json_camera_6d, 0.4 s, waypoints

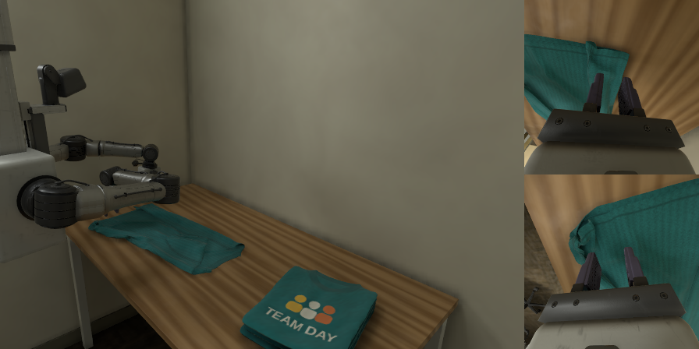R -655 154 1530, -25 84 48, 67 -21 72, 39. L -553 61 1723, -16 95 27, 66 -10 75, 26. Base. Camera 690, 3 -96 -29
{"right": {"position": [-0.655, 0.154, 1.530], "rotation": [-0.702, -0.500, 0.507, 0.665, -0.206, 0.718], "gripper": 0.039}, "left": {"position": [-0.553, 0.061, 1.723], "rotation": [-0.735, -0.301, 0.608, 0.659, -0.102, 0.745], "gripper": 0.026}, "base": [0.000, 0.000, 0.000]}

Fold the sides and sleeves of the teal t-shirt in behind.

{"right": {"position": [-0.696, 0.163, 1.514], "rotation": [-0.692, -0.505, 0.515, 0.675, -0.201, 0.710], "gripper": 0.030}, "left": {"position": [-0.553, 0.061, 1.724], "rotation": [-0.735, -0.301, 0.608, 0.659, -0.103, 0.745], "gripper": 0.026}, "base": [0.000, 0.000, 0.000]}
